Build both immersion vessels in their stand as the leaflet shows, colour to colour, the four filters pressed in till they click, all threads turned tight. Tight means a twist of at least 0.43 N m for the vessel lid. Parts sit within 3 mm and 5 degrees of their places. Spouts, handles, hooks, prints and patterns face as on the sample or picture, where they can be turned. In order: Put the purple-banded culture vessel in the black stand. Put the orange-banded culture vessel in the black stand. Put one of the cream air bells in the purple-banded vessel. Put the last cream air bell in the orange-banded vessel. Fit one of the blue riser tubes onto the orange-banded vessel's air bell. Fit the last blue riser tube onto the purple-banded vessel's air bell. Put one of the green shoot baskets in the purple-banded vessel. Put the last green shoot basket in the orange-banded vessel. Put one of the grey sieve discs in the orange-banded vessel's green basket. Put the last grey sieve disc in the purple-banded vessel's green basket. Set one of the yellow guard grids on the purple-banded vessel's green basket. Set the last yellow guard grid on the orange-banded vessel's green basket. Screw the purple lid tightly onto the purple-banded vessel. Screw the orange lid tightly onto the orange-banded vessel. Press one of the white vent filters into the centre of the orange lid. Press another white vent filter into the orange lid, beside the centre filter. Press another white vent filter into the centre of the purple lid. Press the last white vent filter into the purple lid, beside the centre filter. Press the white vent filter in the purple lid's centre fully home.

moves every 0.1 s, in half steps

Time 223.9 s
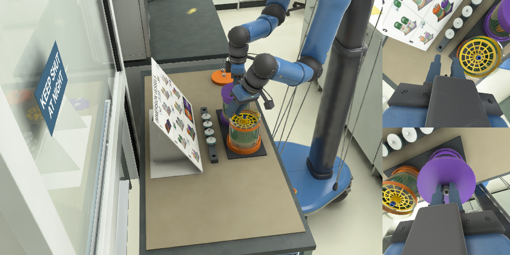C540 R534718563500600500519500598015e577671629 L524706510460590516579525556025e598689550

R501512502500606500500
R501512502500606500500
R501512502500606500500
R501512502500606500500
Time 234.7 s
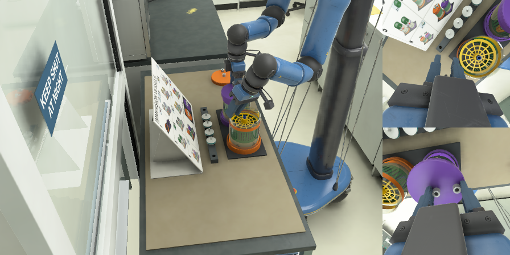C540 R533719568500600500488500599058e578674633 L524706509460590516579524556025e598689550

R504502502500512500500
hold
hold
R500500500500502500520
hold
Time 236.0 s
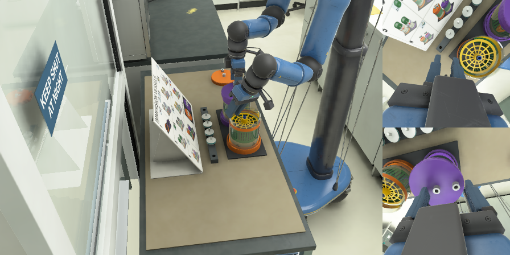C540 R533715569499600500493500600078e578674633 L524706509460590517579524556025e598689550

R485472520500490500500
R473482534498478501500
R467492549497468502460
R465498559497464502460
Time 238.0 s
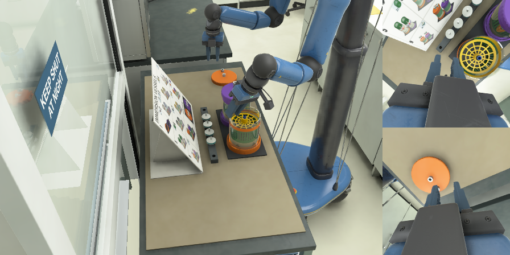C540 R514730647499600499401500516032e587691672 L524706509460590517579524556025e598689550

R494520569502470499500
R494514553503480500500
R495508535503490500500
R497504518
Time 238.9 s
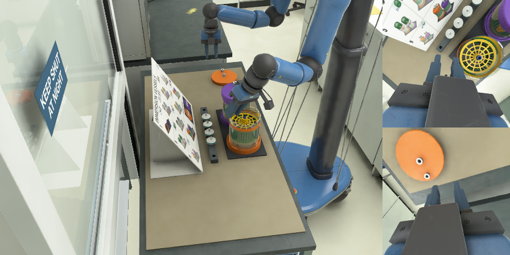C540 R513733657500600500400500503032e588692675 L524706509460590516579524556025e598689550

B497511500
R502498496 B494518500
B492525500
B491532500
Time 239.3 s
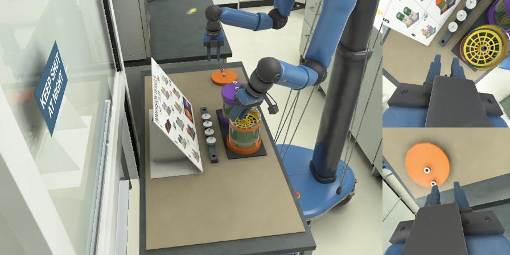C540 R516733649500600500400500503032e591692668 L527706501460590516579525556025e601689543

B490537500
B489541500
B488543500
B487545499
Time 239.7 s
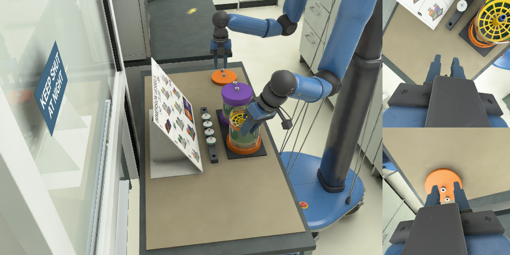C540 R523733630500600500400500503032e598692651 L534706482460590517579524556025e608689526

B487545499
B487544500
B488542500
B489539500
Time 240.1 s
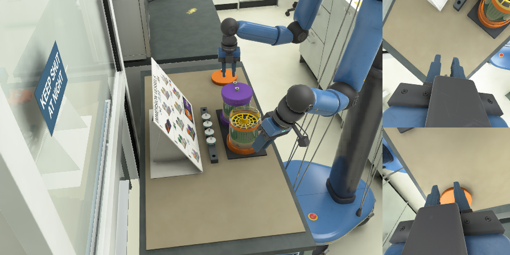C540 R531732611500600500400500503032e606692632 L542706463460590517579524556025e615689506

B490535500
B491529500
B493523500
B496516500
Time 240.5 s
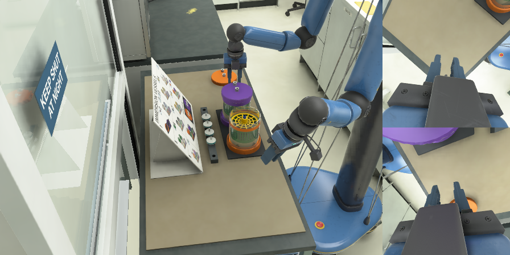C540 R536732599500600501400500503032e611692619 L547706451460590517579524556025e620689493

B498509500
hold
hold
hold
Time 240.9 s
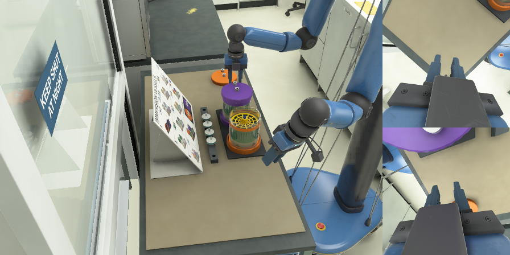C540 R536733599500600500400500503032e612692616 L547706451460590517579524556025e621689491

hold
hold
hold
R499502511500498500500
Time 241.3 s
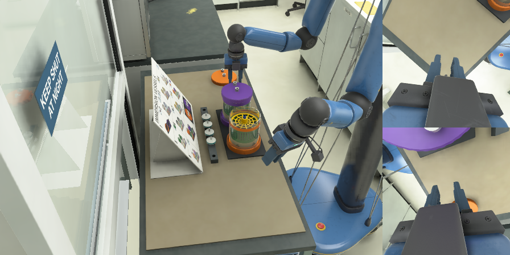C540 R536733599500600500400500503032e611692617 L547706450460590517579524556025e621689491

R492506529500494500500
R489510550500484500500
R487512567500472500500
R486512575500466500500
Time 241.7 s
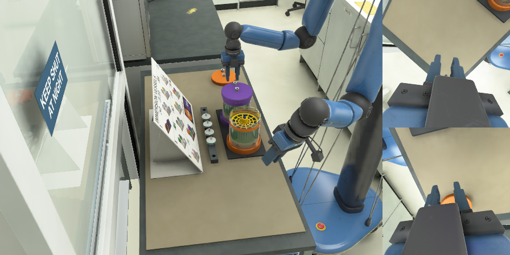C540 R533735611500600500401500488032e611692619 L547706451460590517579524556025e621689491

R484512577500464500500
R483510578500464500500
R484510579501464502500
R483512578501462502500
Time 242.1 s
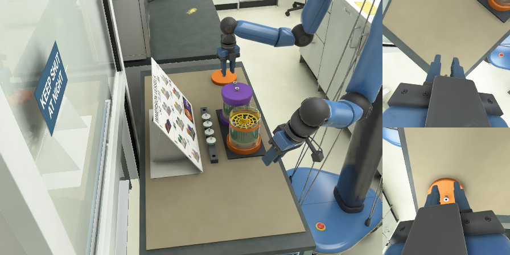C540 R530738628500600500408500460032e609692623 L547706450460590517579524556025e621689491

R485516574500462500500
R486520565500464500500
R488522556501466502500
R495522535503476500500
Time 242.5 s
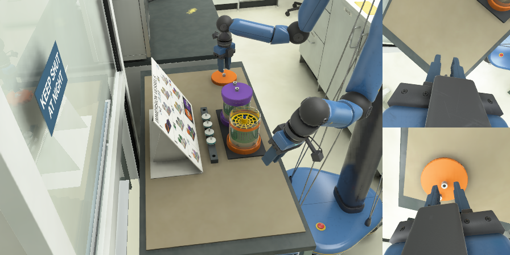C540 R527742642500600500422500438032e606690627 L547706451460590517579524556025e621689491

R498520517503486500500
R498510504501492502500
R500502500500498500500
hold
hold
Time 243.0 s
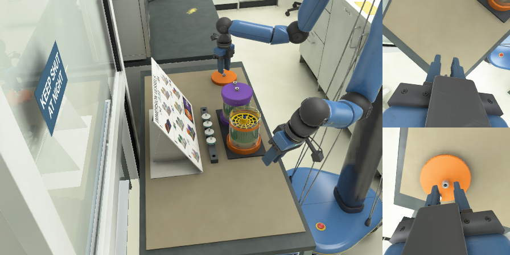C540 R527745643500600500425500434032e605690628 L547706451460590517579524556025e621689491

hold
hold
R500500503
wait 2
R500498500
hold
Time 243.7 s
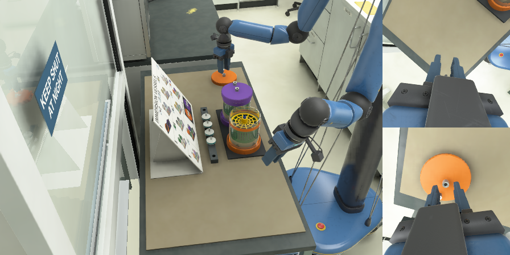C540 R527744644500600500425500434032e605690628 L547706451460590517579524556025e621689491

R500500500
R501508502
R503518500
R503522500
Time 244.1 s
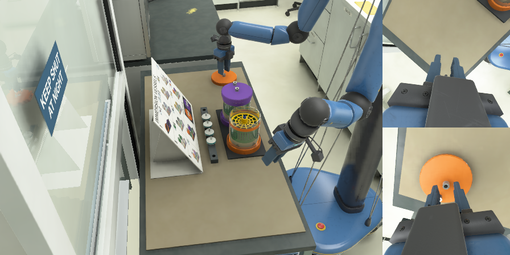C540 R527747644500600500425500434032e605690628 L547706451460590517579524556025e621689491

R501522502
R501520502
R500514500
R500508500
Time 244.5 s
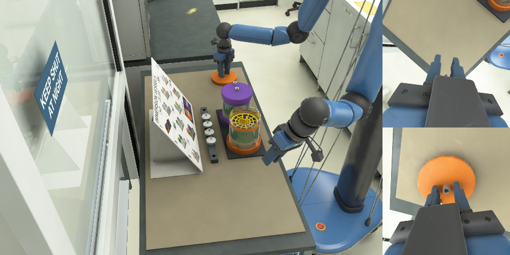C540 R527751644500600500425500434032e605690628 L547706451460590517579524556025e621689491

R500504500
hold
hold
R500500500500500500468
hold
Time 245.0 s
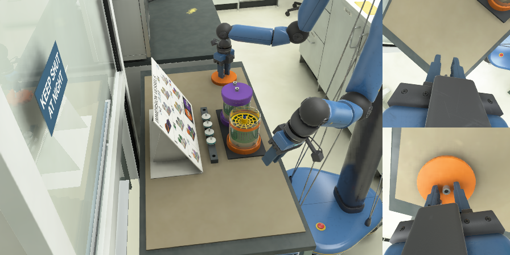C540 R527752644500600500425500434029e605690628 L547706451460590517579524556025e621689491

hold
hold
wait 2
R500498500
R500486500
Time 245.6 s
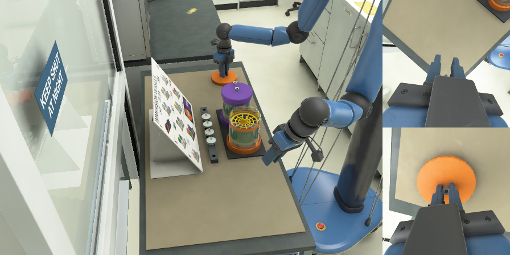C540 R527751644500600500425500434014e605690628 L547706451460590517579524556025e621689491

R498470497500498500500
R486450483500494500500
R473434466500488500500
R459430448500480500500
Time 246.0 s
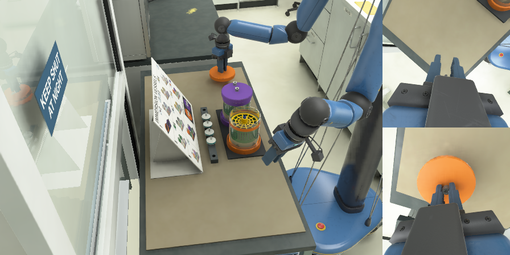C540 R524741640500600500428500431014e602689627 L547706451460590516579524556025e621689491

R453434435500476500500
R453438428498474501500
R456442422498472501500
R461446419500472503500
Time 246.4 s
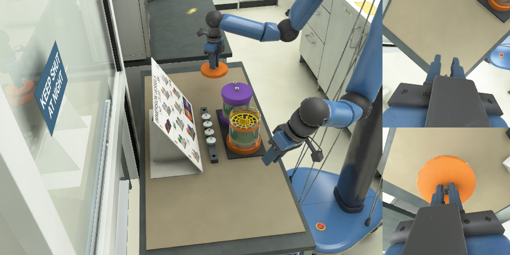C540 R513727624499600500443500418014e592685623 L547706451460590517579524556025e621689491

R465448415500474503500
R470450411498474501500
R475454408498474501500
R481458405500474503500
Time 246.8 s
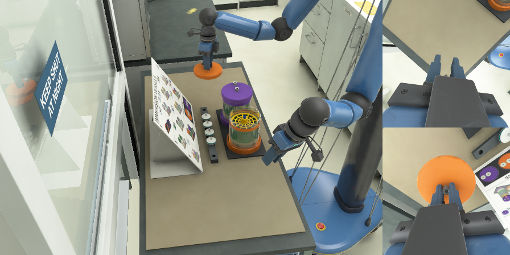C540 R506717605498600500461499408014e584679615 L547706451460590516579524556025e621689491

R488460402500474503500
R497464400500474503500
R505466401498474504500
R514470402498474504500
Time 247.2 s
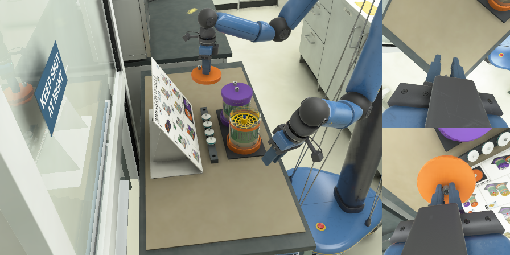C540 R505708583495600499481498402014e580675605 L547706451460590517579524556025e621689491

R523476400498474501500
R531480401498472501500
R541484404500472503500
R549490407500474503500
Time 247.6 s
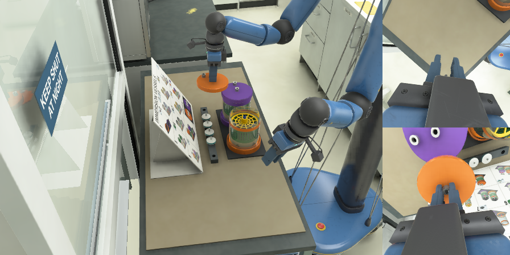C540 R511704560494600498502498400014e582673595 L547706451460590517579524556025e621689491

R554494411498472501500
R562498415498472501500
R569504420498472501500
R573514424499472498500
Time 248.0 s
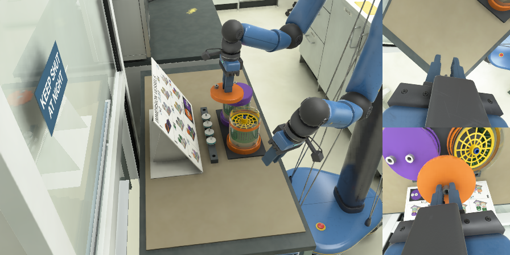C540 R523704543493600496521498402014e588675588 L547706451460590517579524556025e621689491

R573518431500470497500
R569526442505472496500
R559532455506476495500
R538530474505484493500
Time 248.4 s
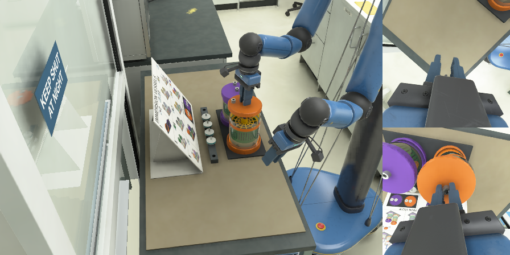C540 R539710527497600498543500410014e595676582 L547706451460590517579524556025e621689491

R518522491505492493500
R504510499
R500502500
hold
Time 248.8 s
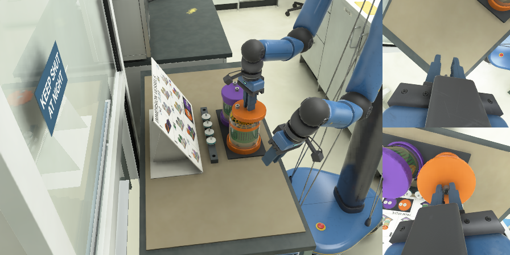C540 R542713526500600500547500411014e595676581 L547706451460590517579524556025e621689491

hold
R495500497
R489500493
R487500493
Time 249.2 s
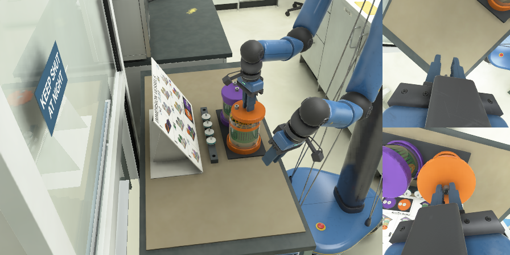C540 R541713525500600500546500411014e594675581 L547706451460590517579524556025e621689491

R485500494
R488502494
R495506497
R499508498
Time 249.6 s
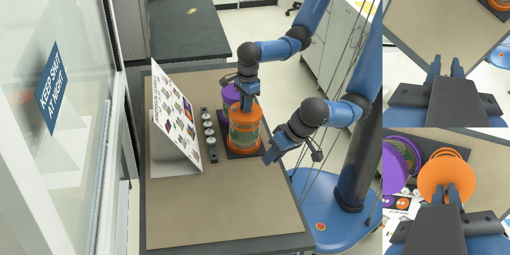C540 R538714524500600500546500411014e593673580 L547706451460590517579524556025e621689491

R500508500
R501510502
R500510500
R500508500
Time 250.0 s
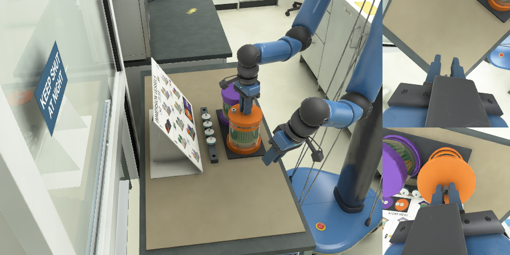C540 R538716524500600500546500411014e593673580 L547706451460590517579524556025e621689491

R500506500
R501508502
R501510502500504500500
R501512502500526500500
